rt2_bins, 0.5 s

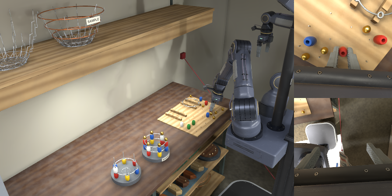R 278 -377 377, 0 0 -100, 0 -100 0, 110. L 429 -67 32, 20 13 -97, 55 -84 0, 20. Base. Camera -429 1287 993, 65 -59 -48, -69 -73 -4

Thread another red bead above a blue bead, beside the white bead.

0 128 128 128 128 128 128 0 129 157 180 128 128 128 231 128 128 128
